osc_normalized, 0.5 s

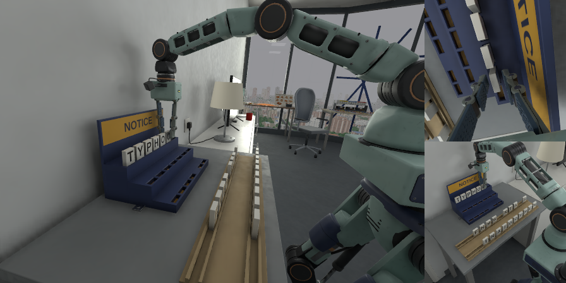R 695 -107 137, -1 0 -100, 100 -2 -1, 30. Base. Camera 392 544 312, 18 -94 -28, -98 -21 6

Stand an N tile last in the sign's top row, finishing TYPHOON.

[-0.298, -0.167, 0.328, 0.000, 0.000, 0.000, 0.57, 0.000, 0.000, 0.000]
